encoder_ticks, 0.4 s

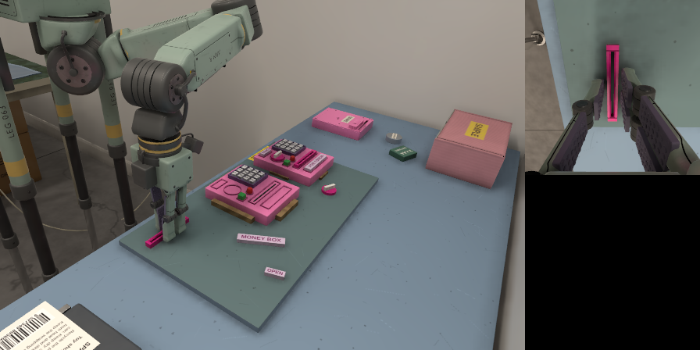R joints -43 108 88 121 74 82 -167, 613 -131 33, 0 0 -100, 100 -1 0, 19. Torso joints 588. Base. Camera 1010 -476 451, -45 73 -52, 83 55 6
1553,3275,3054,3427,2887,2983,154,19,588,0,0,2048

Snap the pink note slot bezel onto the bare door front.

1553,3275,3054,3427,2888,2983,154,0,588,0,0,2048
